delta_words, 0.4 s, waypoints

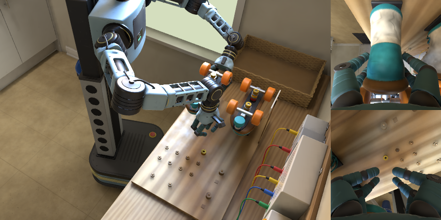R 181 967 741, 4 100 -7, -85 -1 -53, 22, tips 19 -19 109, 19 19 109, -19 23 131, -19 -23 131. L 244 962 1005, -42 57 -70, 86 0 -51, 66, tips 19 41 131, 19 -41 131, -19 -42 131, -19 42 131. Base. Camera 1118, 2 75 66, 100 -2 0

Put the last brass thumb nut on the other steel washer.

R left 2 down 75 near 5 ccw 27 open 1t500500500i500500500m500500500r500500500 L right 0 close 15t500471494i501543487m501543487r502458488 B500500500
